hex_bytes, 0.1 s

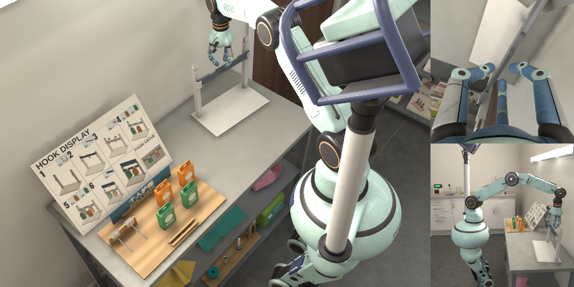R -3 1033 1278, 3 100 -6, -64 6 77, 30, tips 0 -23 147, 19 11 147, -20 12 147. Base. Camera 1264, -2 77 64, 100 3 0

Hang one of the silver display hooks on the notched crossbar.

8A277976C7FD7FE7E4C35800800800800800800800800800800800800
